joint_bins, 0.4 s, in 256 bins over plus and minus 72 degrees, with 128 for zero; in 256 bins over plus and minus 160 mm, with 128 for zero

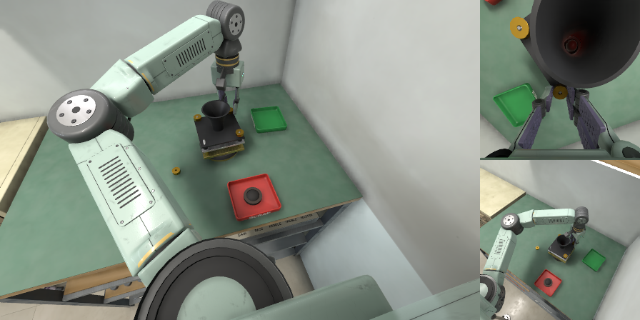R joints -32 101 79 89 79 101 149, 754 -128 119, 0 0 -100, 47 88 0, 24. Torso joints 597. Base. Head -15 52. Camera 228 -20 520, 60 -16 -79, -26 -96 0

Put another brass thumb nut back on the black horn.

128 129 129 128 127 128 113 82 128 128 128 128 128 128
